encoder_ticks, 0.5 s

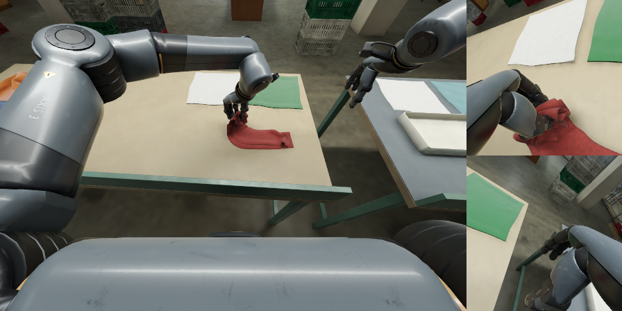R joints 115 107 -110 110 -98 62 -133, 529 -365 1000, -1 0 -100, 94 -33 0, 70, tips 17 4 123, 27 90 125, 6 90 124, -16 90 121. L joints 96 30 -90 74 -104 85 -72, 579 -24 859, -12 -12 -99, -72 -68 16, 6, tips 17 -38 123, 25 -60 125, 6 -60 125, -13 -54 121. Torso joints 561. Base. Head 0 58. Camera 119 0 1302, 53 0 -85, 0 -100 0
3357,3271,797,3303,929,2752,534,70,17,4,123,27,90,125,6,90,124,-16,90,121,3136,2384,1022,2889,870,3015,1234,6,17,-38,123,25,-60,125,6,-60,125,-13,-54,121,561,0,0,2048,2048,2708

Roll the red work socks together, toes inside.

3357,3271,797,3303,929,2751,534,70,17,4,123,27,90,124,6,90,124,-16,91,121,3211,2257,941,2896,762,3128,1386,0,18,-51,119,24,-51,122,6,-53,122,-13,-53,121,561,0,0,2048,2048,2708
